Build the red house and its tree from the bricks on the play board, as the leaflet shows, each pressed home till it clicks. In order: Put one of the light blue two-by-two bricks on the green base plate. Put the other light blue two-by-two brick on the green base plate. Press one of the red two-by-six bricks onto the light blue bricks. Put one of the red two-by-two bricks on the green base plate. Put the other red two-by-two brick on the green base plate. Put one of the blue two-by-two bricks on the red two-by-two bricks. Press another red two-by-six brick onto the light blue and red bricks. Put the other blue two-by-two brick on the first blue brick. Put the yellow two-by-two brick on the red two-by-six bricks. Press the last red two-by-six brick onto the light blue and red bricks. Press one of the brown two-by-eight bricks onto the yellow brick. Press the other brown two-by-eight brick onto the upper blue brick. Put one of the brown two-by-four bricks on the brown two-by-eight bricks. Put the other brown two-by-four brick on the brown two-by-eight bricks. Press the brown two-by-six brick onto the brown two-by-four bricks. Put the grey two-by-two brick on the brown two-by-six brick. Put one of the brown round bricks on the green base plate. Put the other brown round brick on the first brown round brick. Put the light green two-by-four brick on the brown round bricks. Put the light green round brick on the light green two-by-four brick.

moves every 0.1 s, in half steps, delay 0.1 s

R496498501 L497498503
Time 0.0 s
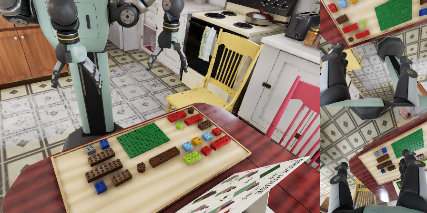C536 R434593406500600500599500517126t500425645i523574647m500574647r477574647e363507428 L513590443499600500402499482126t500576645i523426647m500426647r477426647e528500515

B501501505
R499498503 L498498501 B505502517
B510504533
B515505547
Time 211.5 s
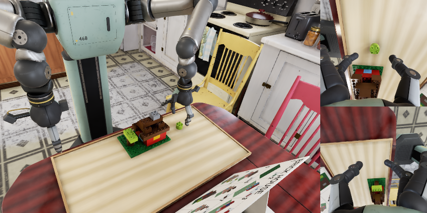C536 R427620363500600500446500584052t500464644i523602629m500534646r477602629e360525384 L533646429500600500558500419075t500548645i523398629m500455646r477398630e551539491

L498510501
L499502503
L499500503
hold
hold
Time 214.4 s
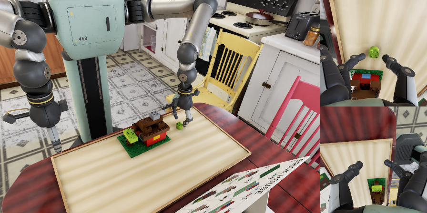C536 R427620363500600500446500584052t500464644i523602629m500534646r477602629e360525384 L533650428500600500559500419039t500530645i523399631m500474646r477400632e551541490

L500526500i500497497
L499516503t500501500i500498498
L499504503
hold
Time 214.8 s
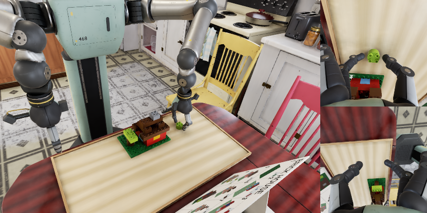C536 R427620363500600500445500584052t500464644i523602629m500534646r477602629e360525384 L533654428500600500559500419043t500531645i523402633m500470647r477399631e551544489

hold
Lt500496500i500496496m500504500
Lt500492500m500507500
Lt500489500m500510500
Lt500496499m500505499r500499499
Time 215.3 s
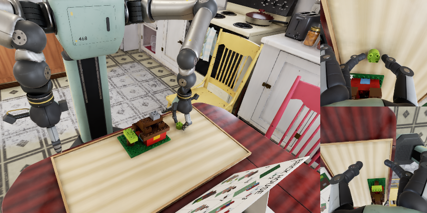C536 R427620362500600500446500584052t500464644i523602629m500534646r477602629e360525384 L533654428500600500559500419031t500525645i523402633m500476647r477399631e551544489

Lt500488496i500498498m500517494r500501501
Lt500481492i500501501m500529487r500504503
Lt500475489i500504503m500536482r500506505
Lt500476490i500505503m500534483r500507505
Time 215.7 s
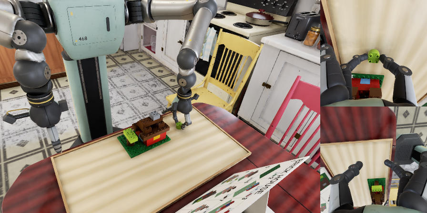C536 R427620362500600500446500584052t500464644i523602629m500534646r477602629e360525384 L533654428500600500559500419025t500523644i523404635m500480646r477403634e551544489

L501490502i500505504m500534483r500506505
L498476501i500507504r500507505
L496454499i500507504r500507504
L490428495
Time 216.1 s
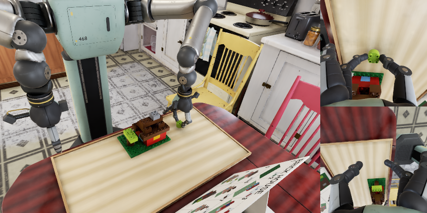C536 R427620362500600500446500584052t500464644i523602629m500534646r477602629e360525384 L533650428500600500559500419025t500522644i523411640m500480645r477409639e551542490

L477408489i500506503r500504502e485446499
L461396480i500507503r500506503
L443400469500502500500
L428414461i500505502r500506503
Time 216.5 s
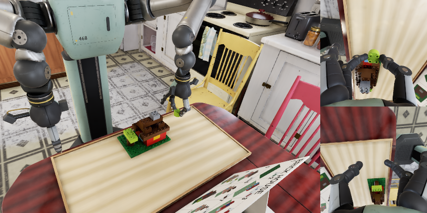C536 R427620363500600500446500584052t500464644i523602629m500534646r477602629e360525384 L525627423500600500559500419025t500522644i523420644m500480645r477417643e546529489

L414432453
L403448447r500504502e433456434
L396468445e423460429
L392486444500502500500e423484425
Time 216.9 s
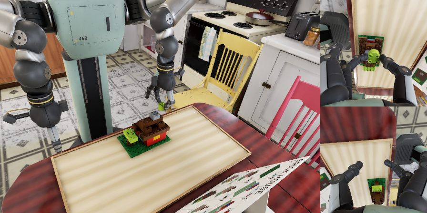C536 R427620362500600500446500584052t500464644i523602629m500534646r477602629e360525384 L507616413500600500558500419025t500522644i523422645m500480645r477421645e537522480

L396512445e432512426
L401536447
L421556460
L447566474
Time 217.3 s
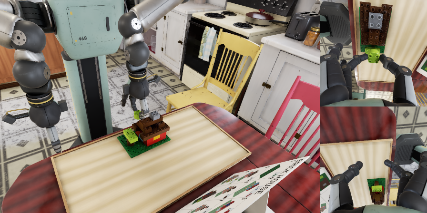C536 R427620362500600500445500584052t500464644i523602629m500534646r477602629e360525384 L483623400501600501558501418025t500522644i523422645m500480645r477422645e518525460

L473562488
L493546498
L501530502498502501500
L501516502
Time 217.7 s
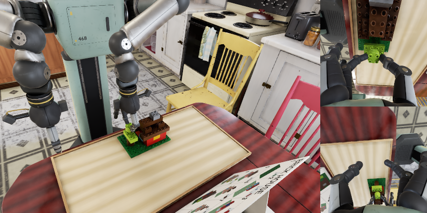C536 R427620362500600500445500584052t500464644i523602629m500534646r477602629e360525384 L480634398500600501557500418025t500522644i523422645m500480645r477422645e516532456

L499506504
hold
hold
hold
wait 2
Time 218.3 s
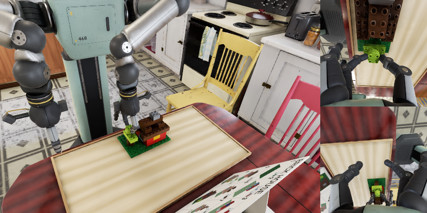C536 R427620362500600500446500584052t500464644i523602629m500534646r477602629e360525384 L480635398500600500557500418025t500522644i523422645m500480645r477422645e516533455

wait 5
L501498504
hold
hold
hold
L503502501
L504506501500498500500
L503508503
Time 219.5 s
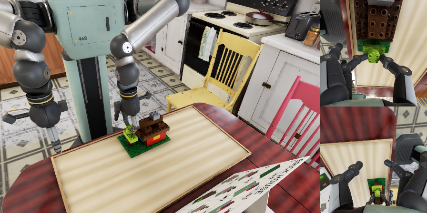C536 R427620362500600500446500584052t500464644i523602629m500534646r477602629e360525384 L480635398500600500558500418025t500522644i523422645m500480645r477422645e517533455

L501508504
L501506502
L499506503
L499508503
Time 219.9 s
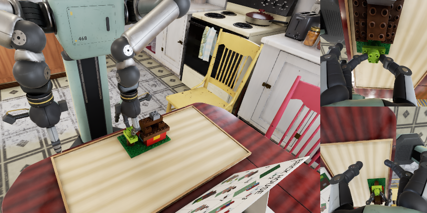C536 R427620362500600500446500584052t500464644i523602629m500534646r477602629e360525384 L480637398500600500558500418025t500522644i523422645m500480645r477422645e517534455

L499512504
L501516504
L501520504
L499516504
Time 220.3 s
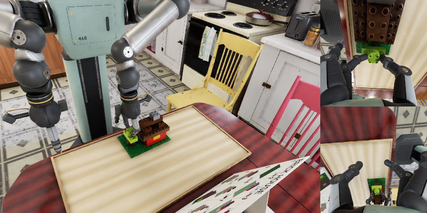C536 R427620363500600500446500584052t500464644i523602629m500534646r477602629e360525383 L481638398500600500558500418025t500522644i523422645m500480645r477422645e517535455

hold
L499510504
L499504504
hold
hold
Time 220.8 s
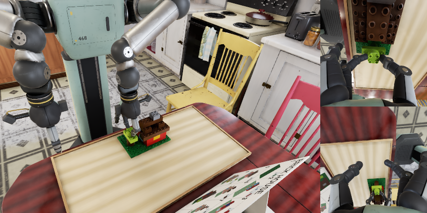C536 R427620362500600500446500584052t500464644i523602629m500534646r477602629e360525383 L481638398500600500558500418025t500522644i523422645m500480645r477422645e517535455

hold
L499502504t500488496m500519493
L499500504t500499500m500501500
Lt500501500m500499500
hold
L499500504
Lt500501500i500498499m500499500r500498499
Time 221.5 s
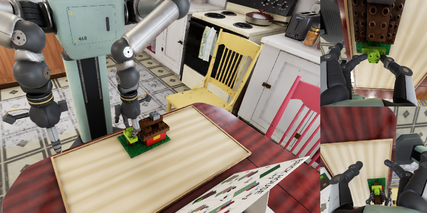C536 R427620362500600500446500584052t500464644i523602629m500534646r477602629e360525384 L480638398500600500558500418030t500525644i523422645m500478645r477422645e517535455

L501496502t500504500i500497499m500495500r500497499
L501492502t500507500i500486493m500493501r500486493
L501480504i500483491r500486492
L504466505i500484490r500488492e499474509
L512444511t500501500i500489492
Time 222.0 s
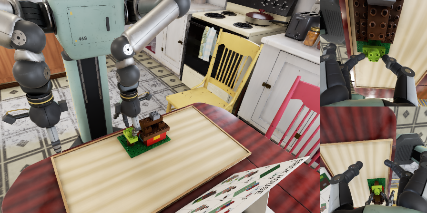C536 R427620362500600500446500584052t500464644i523602629m500534646r477602629e360525384 L481634398500600500558500418042t500531644i523405636m500471646r477410639e517532456

L525426519r500487490
L548418534
L570420550i500496497
L587430561
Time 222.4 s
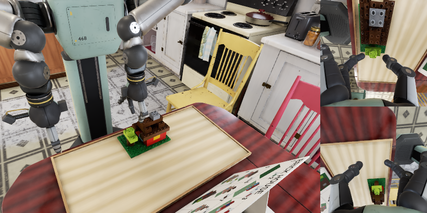C536 R427620362500600500445500584052t500464644i523602629m500534646r477602629e360525384 L490618405500600500558500418042t500531644i523400631m500471646r477400632e524522467

L595444567
L598460570i500498498e556476584
L601470571e551482586
L601480571i500497498
